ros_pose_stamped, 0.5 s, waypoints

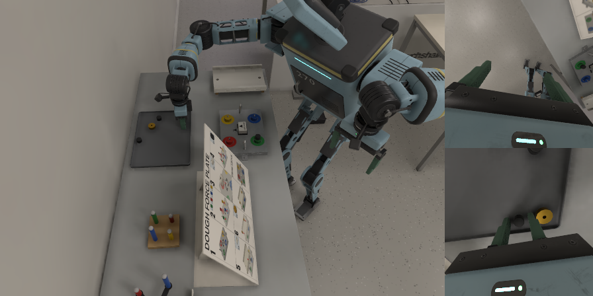R 577 -295 17, 0 1 -100, -57 -82 0, 37. L 435 348 288, 0 0 -100, 0 -100 0, 110. Base. Camera 1069 535 1006, -41 -48 -77, -76 66 -1
right_pose: {position: {x: 0.5774, y: -0.2949, z: 0.0168}, orientation: {x: -0.955, y: 0.296, z: 0.003, w: 0.003}}
right_gripper: {position: 0.0371}
left_pose: {position: {x: 0.4352, y: 0.3484, z: 0.2877}, orientation: {x: -1.000, y: 0.000, z: 0.000, w: 0.000}}
left_gripper: {position: 0.1100}
base: {forward: 0.0000, left: 0.0000, turn_left: 0.000}

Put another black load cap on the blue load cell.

right_pose: {position: {x: 0.5774, y: -0.2949, z: 0.0170}, orientation: {x: -0.955, y: 0.296, z: 0.003, w: 0.003}}
right_gripper: {position: 0.0000}
left_pose: {position: {x: 0.4351, y: 0.3487, z: 0.2877}, orientation: {x: -1.000, y: 0.000, z: 0.000, w: 0.000}}
